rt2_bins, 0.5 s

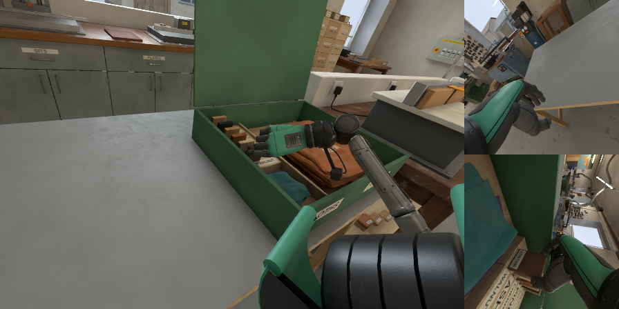R 371 -538 906, 76 -24 -60, 30 95 -1, 33, tips 14 13 124, 14 77 125, 6 45 62, -10 43 56, -22 41 51. L 355 498 971, 13 3 -99, -98 -13 -13, 35, tips 15 -22 124, 21 -72 125, 4 -71 125, -13 -72 122, -28 -74 109. Base. Head -52 26. Camera 164 -72 1213, 43 -71 -56, -76 -62 19

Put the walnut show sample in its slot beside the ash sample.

0 128 128 121 128 128 128 207 127 118 130 126 138 131 128 128 128 128 128 128 128 128 128 128 128 128 128 128 128 161 128 128 128 128 128 128 128 128 128 128 128 128 128 128 128 128 128 128 128 128
